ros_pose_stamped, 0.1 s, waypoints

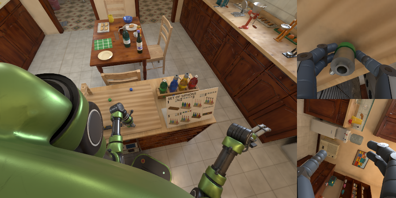R 514 -436 331, 64 -73 -24, 42 7 90, 80, tips 0 -49 146, 12 48 147, -12 48 147. L 313 323 42, 0 6 -100, -2 -100 -6, 33, tips 0 24 145, 12 -25 146, -12 -27 146. Base. Camera 94 31 964, 47 24 -85, 45 -89 0
right_pose: {position: {x: 0.5140, y: -0.4360, z: 0.3309}, orientation: {x: 0.673, y: 0.410, z: 0.109, w: 0.606}}
right_gripper: {position: 0.0796}
right_thumb: {thumb_x: 0.0000, thumb_y: -0.0487, thumb_z: 0.1458}
right_index: {index_x: 0.0115, index_y: 0.0480, index_z: 0.1469}
right_middle: {middle_x: -0.0115, middle_y: 0.0480, middle_z: 0.1469}
left_pose: {position: {x: 0.3135, y: 0.3231, z: 0.0418}, orientation: {x: -1.000, y: 0.008, z: -0.002, w: 0.030}}
left_gripper: {position: 0.0327}
left_thumb: {thumb_x: 0.0000, thumb_y: 0.0240, thumb_z: 0.1445}
left_index: {index_x: 0.0115, index_y: -0.0251, index_z: 0.1462}
left_middle: {middle_x: -0.0115, middle_y: -0.0266, middle_z: 0.1464}
base: {forward: 0.0000, left: 0.0000, turn_left: 0.000}

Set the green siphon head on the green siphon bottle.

right_pose: {position: {x: 0.5134, y: -0.4371, z: 0.3305}, orientation: {x: 0.673, y: 0.409, z: 0.113, w: 0.606}}
right_gripper: {position: 0.0797}
right_thumb: {thumb_x: 0.0000, thumb_y: -0.0472, thumb_z: 0.1459}
right_index: {index_x: 0.0115, index_y: 0.0488, index_z: 0.1470}
right_middle: {middle_x: -0.0115, middle_y: 0.0488, middle_z: 0.1470}
left_pose: {position: {x: 0.3583, y: 0.3084, z: 0.1018}, orientation: {x: -0.998, y: -0.057, z: 0.001, w: 0.031}}
left_gripper: {position: 0.0182}
left_thumb: {thumb_x: 0.0000, thumb_y: 0.0036, thumb_z: 0.1373}
left_index: {index_x: 0.0115, index_y: -0.0093, index_z: 0.1415}
left_middle: {middle_x: -0.0115, middle_y: -0.0089, middle_z: 0.1417}
base: {forward: 0.0005, left: -0.0005, turn_left: 0.000}
